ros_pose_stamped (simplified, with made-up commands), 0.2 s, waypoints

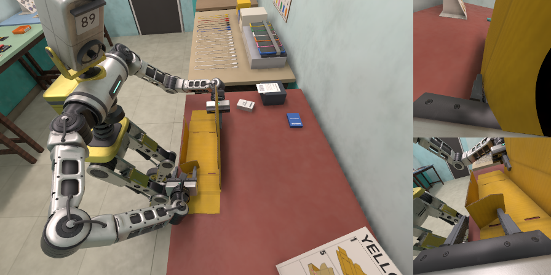R 354 -194 35, -2 94 -34, 100 2 0, 65. L 491 28 55, 3 -88 -48, -100 -1 -4, 3. Base. Camera 504 -599 731, -8 64 -77, 100 4 -7
right_pose: {position: {x: 0.3542, y: -0.1938, z: 0.0347}, orientation: {x: -0.572, y: -0.587, z: -0.402, w: 0.409}}
right_gripper: {position: 0.0655}
left_pose: {position: {x: 0.4907, y: 0.0283, z: 0.0551}, orientation: {x: 0.603, y: -0.611, z: 0.378, w: 0.346}}
left_gripper: {position: 0.0026}
base: {forward: 0.0000, left: 0.0000, turn_left: 0.000}

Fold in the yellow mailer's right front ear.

right_pose: {position: {x: 0.3519, y: -0.1864, z: 0.0341}, orientation: {x: -0.571, y: -0.587, z: -0.402, w: 0.409}}
right_gripper: {position: 0.0654}
left_pose: {position: {x: 0.4907, y: 0.0284, z: 0.0555}, orientation: {x: 0.601, y: -0.612, z: 0.379, w: 0.347}}
left_gripper: {position: 0.0000}
base: {forward: -0.0004, left: -0.0001, turn_left: 0.000}
